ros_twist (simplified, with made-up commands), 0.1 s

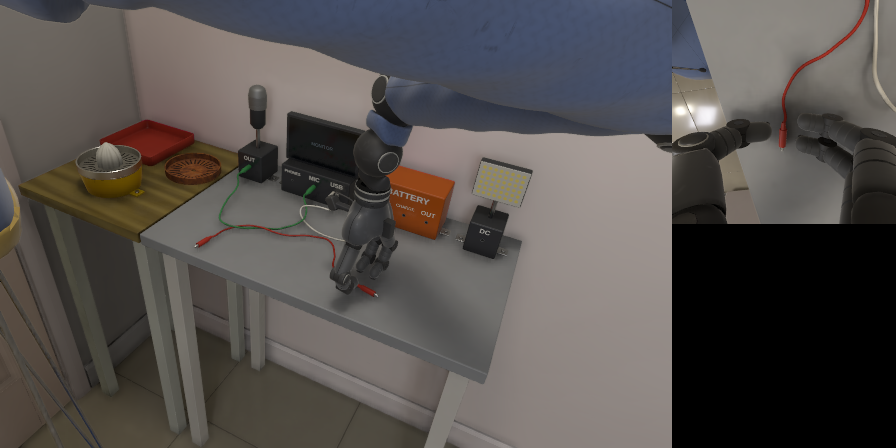R 645 -205 821, 0 0 -100, 100 9 0, 28, tips 0 -26 159, 15 25 160, -15 25 160. Base. Camera 79 -598 1415, 64 52 -57, 67 -74 8

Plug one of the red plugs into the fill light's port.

twist: {linear: {x: 0.005, y: -0.004, z: -0.019}, angular: {x: 0.00, y: 0.00, z: 0.00}}
gripper: {position: 0.028}
thumb: {thumb_x: 0.000, thumb_y: 0.000, thumb_z: 0.000}
index: {index_x: 0.000, index_y: 0.000, index_z: 0.000}
middle: {middle_x: 0.000, middle_y: 0.000, middle_z: 0.000}
cmd_vel: {linear: {x: 0.000, y: 0.000}, angular: {z: 0.00}}
